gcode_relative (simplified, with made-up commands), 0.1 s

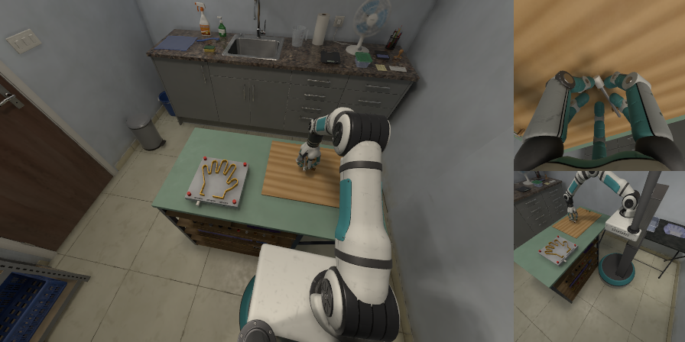R 680 64 890, -6 0 -100, 99 13 -5, 36, tips 0 -26 146, 24 -8 147, 15 21 147, -15 21 146, -25 -8 147. Base. Head 12 54. Camera 15 202 1700, 57 12 -81, 20 -98 0

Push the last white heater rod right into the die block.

G91 G1 X-0.5 Y0.3 Z-3.5 A-0.1 B0.3 C0.0 S35.7
